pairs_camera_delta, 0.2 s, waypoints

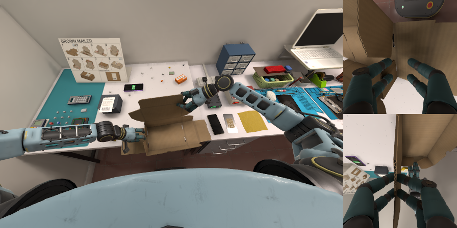R 45 -41 575, -77 38 52, 13 88 -45, 0, tips 19 -14 128, 19 0 124, -19 -1 127, -19 -13 128. L -180 130 663, 42 26 87, -89 31 34, 30, tips 19 23 131, 19 -23 131, -19 -22 131, -19 23 131. Base. Camera 1485, 0 -50 -87

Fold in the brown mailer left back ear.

R: position x=-1 y=+3 z=+3 rotation rx=-0.5 ry=+0.1 rz=+0.0 thumb thumb_x=+0 thumb_y=+13 thumb_z=-5 index index_x=+0 index_y=-13 index_z=-9 middle middle_x=+0 middle_y=-25 middle_z=-21 ring ring_x=+0 ring_y=+28 ring_z=-17 | L: position x=+39 y=-13 z=+14 rotation rx=+2.2 ry=-1.8 rz=+0.2 grip=+1 thumb thumb_x=+0 thumb_y=-1 thumb_z=+0 index index_x=+0 index_y=-1 index_z=+0 middle middle_x=+0 middle_y=-2 middle_z=+0 ring ring_x=+0 ring_y=+0 ring_z=+0
